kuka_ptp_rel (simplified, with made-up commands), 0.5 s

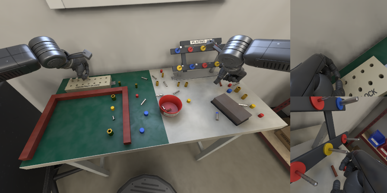R joints 125 39 -124 92 73 -81 110, 606 -299 28, 4 3 -100, 56 -83 0, 14, tips 18 26 106, 18 68 108, 6 44 74, -10 40 66, -22 39 60. L joints 125 66 -115 107 63 -63 62, 565 357 49, 7 2 -100, -97 -23 -8, 0, tips 17 -35 106, 19 -54 108, 6 -44 63, -10 -43 56, -22 -42 51. Torso joints 179. Base. Camera 162 11 406, 64 9 -76, 12 -99 -2

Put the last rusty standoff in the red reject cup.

R: PTP_REL {A1 -0.84, A2 -1.70, A3 -0.60, A4 -4.89, A5 1.87, A6 -0.96, A7 -2.33}
R: GRIP(14.1)
L: PTP_REL {A1 0.19, A2 0.13, A3 0.09, A4 0.14, A5 0.09, A6 -0.17, A7 -0.09}
L: GRIP(0.1)
